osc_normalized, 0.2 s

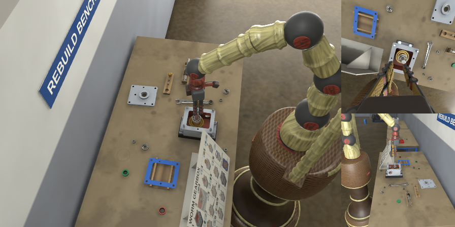R 475 128 255, -4 -2 -100, 64 -76 -1, 30. Base. Camera 112 830 1465, 32 -43 -85, -84 -55 -4

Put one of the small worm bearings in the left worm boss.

[-0.081, 0.257, 0.192, -0.017, 0.111, 0.277, 0.45, 0.000, 0.000, 0.000]
